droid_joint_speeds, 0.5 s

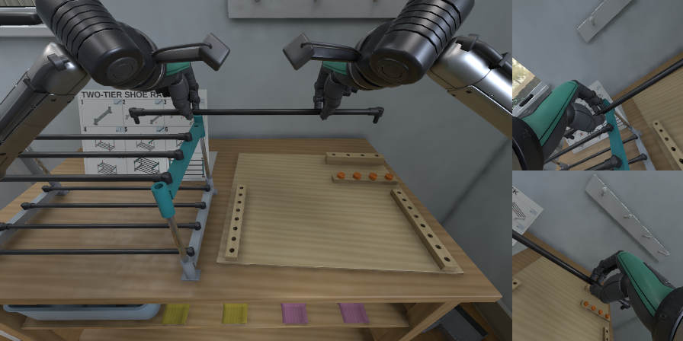R joints 87 44 -52 119 38 -91 56, 571 -131 318, 42 -1 -91, 91 0 42, 7, tips 15 34 124, 24 56 125, 6 56 124, -10 43 56, -22 42 51. L joints 79 39 -44 120 33 -94 51, 568 129 318, 42 0 -91, -91 0 -42, 7, tips 15 -35 124, 25 -56 126, 7 -57 125, -10 -42 56, -22 -41 51. Torso joints 206. Base. Head 0 27. Camera 168 -1 469, 80 0 -60, 0 -100 0

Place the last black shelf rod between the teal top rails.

[-0.01, 0.01, 0.00, 0.00, 0.00, 0.01, 0.00, 1.00, 0.000, 0.000, 0.000, 0.000, 0.000, 0.000, 0.000, 0.000, 0.000, 0.000, 0.000, 0.000, 0.000, 0.000, 0.000, 0.01, -0.01, -0.01, -0.01, -0.01, 0.00, 0.00, 1.00, 0.000, 0.000, 0.000, 0.000, 0.000, 0.000, 0.000, 0.000, 0.000, 0.000, 0.000, 0.000, 0.000, 0.000, 0.000, 0.000, -0.006, 0.282, 0.003, 0.00, 0.00]
